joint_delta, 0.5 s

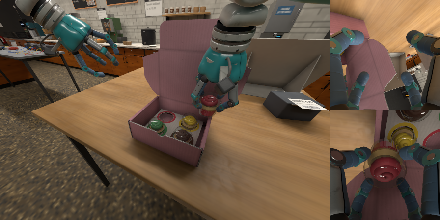R joints 72 34 -70 111 64 -95 57, 420 -86 1007, 24 -5 -97, 83 52 18, 52, tips 0 -33 123, 33 0 123, 0 32 123, -32 0 123. L joints 102 71 -116 110 98 -19 -70, 520 221 1071, 43 -47 -77, 59 79 -15, 74, tips 0 44 123, 43 0 123, 0 -43 123, -43 0 123. Torso joints 541. Base. Head 5 36. Camera 164 8 1151, 81 7 -58, 9 -100 0

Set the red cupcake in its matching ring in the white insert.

R568284499158485528473485t500507498i489500497m500489497r511500497 L500500500500501500499501t500500500i500500500m500500500r500500500 B500500500
